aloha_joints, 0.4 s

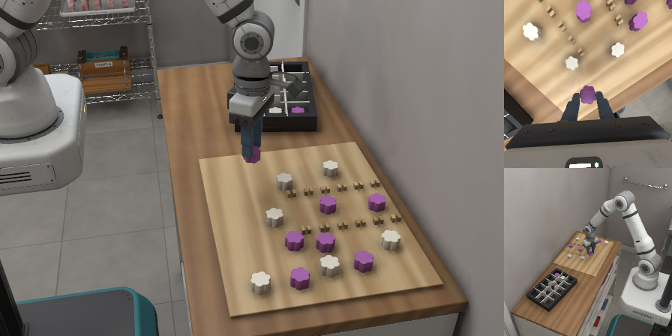R joints 18 30 116 -3 35 18, 502 -151 112, -3 -2 -100, -55 -83 4, 31. Torso joints 544. Base. Camera 325 -1080 723, 15 80 -57, 98 -19 -1
[0.315, 0.525, 2.025, -0.054, 0.612, 0.312, 0.28, 0.544, 0.000, 0.000, 0.000]

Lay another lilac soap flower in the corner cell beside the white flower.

[0.086, 0.530, 2.011, -0.069, 0.653, 0.718, 0.25, 0.544, 0.000, 0.000, 0.000]
